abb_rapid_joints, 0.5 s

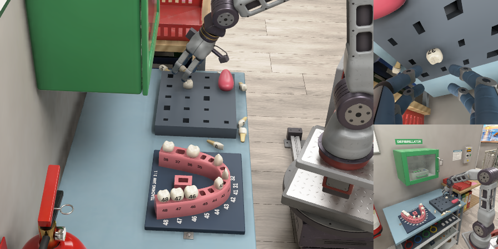R joints 71 3 116 -14 36 -60, 452 -502 96, 0 -46 -89, 100 -2 2, 43, tips 18 -29 147, 18 30 147, -18 29 147, -18 -29 147. Torso joints 166. Base. Camera 1925 143 1100, -73 -32 -60, -41 91 3
MoveAbsJ [71.0,2.9,116.3,-14.5,35.6,-59.5], vmax, fine, tool0;
g_MoveTo 43.3;
Set_thumb [18.5,-29.4,146.7];
Set_index [18.4,29.9,147.1];
Set_middle [-18.4,29.2,146.7];
Set_ring [-18.4,-29.0,146.6];
Set_torso [165.5];
Set_base [0.0,0.0,0.0];

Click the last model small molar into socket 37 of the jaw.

MoveAbsJ [61.5,11.6,105.1,-34.6,63.0,2.3], vmax, fine, tool0;
g_MoveTo 43.2;
Set_thumb [18.5,-29.1,146.7];
Set_index [18.4,29.6,147.0];
Set_middle [-18.4,29.5,146.7];
Set_ring [-18.4,-28.5,146.1];
